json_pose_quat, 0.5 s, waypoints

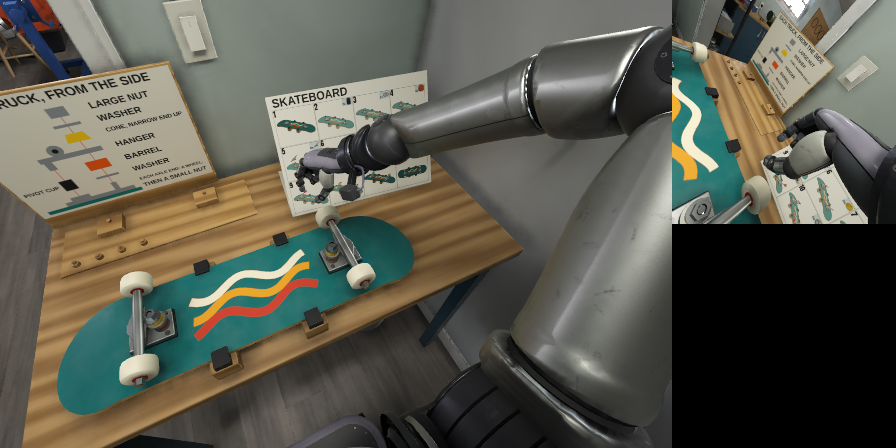R 505 -159 220, 9 23 -97, 85 49 20, 15, tips 13 20 104, 13 58 106, 5 37 63, -8 34 55. Base. Head -25 52. Camera 119 -34 637, 56 -26 -79, -42 -91 0
{"arm": {"position": [0.505, -0.159, 0.220], "rotation": [0.020, -0.491, -0.862, -0.124], "gripper": 0.015, "thumb": [0.013, 0.020, 0.104], "index": [0.013, 0.058, 0.106], "middle": [0.005, 0.037, 0.063], "ring": [-0.008, 0.034, 0.055]}, "base": [0.000, 0.000, 0.000], "head": [-0.435, 0.906]}

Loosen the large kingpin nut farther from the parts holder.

{"arm": {"position": [0.442, -0.174, 0.193], "rotation": [0.000, -0.264, -0.964, 0.000], "middle": [0.004, 0.037, 0.062]}}
